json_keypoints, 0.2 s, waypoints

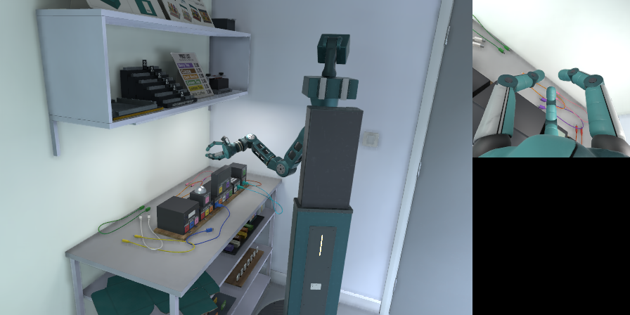R 335 532 1122, 17 94 -30, 98 -16 6, 28, tips 0 -22 152, 20 11 152, -20 11 153. Base. Camera -1478 386 1671, 95 0 -30, 1 -100 4
{"arm": {"points": [314.7, 419.7, 1158.2, 311.6, 536.2, 1120.9, 359.2, 528.4, 1124.0], "thumb": [0.0, -21.9, 152.3], "index": [19.7, 11.4, 152.2], "middle": [-19.7, 11.4, 152.8]}, "base": [0.0, 0.0, 0.000]}

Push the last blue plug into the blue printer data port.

{"arm": {"points": [315.7, 421.0, 1157.0, 312.6, 537.5, 1119.5, 360.3, 529.6, 1122.6], "index": [19.3, 11.6, 152.1], "middle": [-19.7, 11.1, 152.9]}, "base": [-0.2, 0.0, 0.088]}
